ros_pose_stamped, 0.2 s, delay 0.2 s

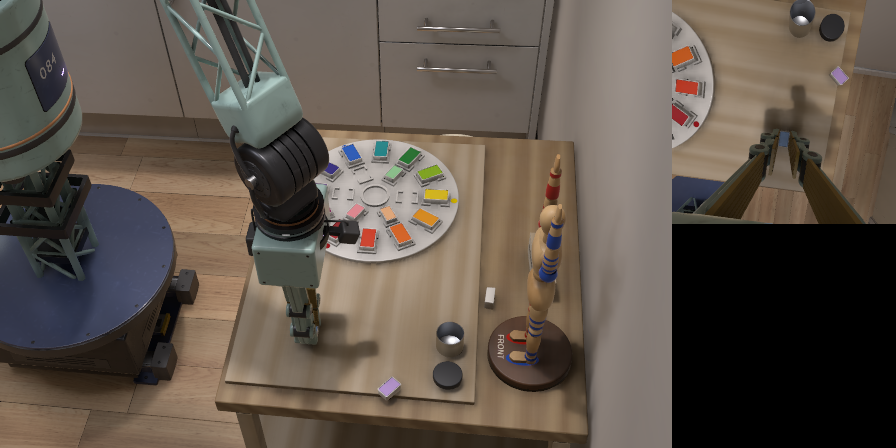R 685 -470 40, 0 0 -100, 1 -100 0, 18. Camera 903 -1215 1129, -14 65 -75, 99 14 -6
pose: {position: {x: 0.6848, y: -0.4697, z: 0.0398}, orientation: {x: 1.000, y: 0.003, z: 0.000, w: 0.001}}
gripper: {position: 0.0181}

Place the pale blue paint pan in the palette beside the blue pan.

pose: {position: {x: 0.6881, y: -0.4448, z: 0.0690}, orientation: {x: 0.999, y: -0.035, z: 0.002, w: 0.002}}
gripper: {position: 0.0124}
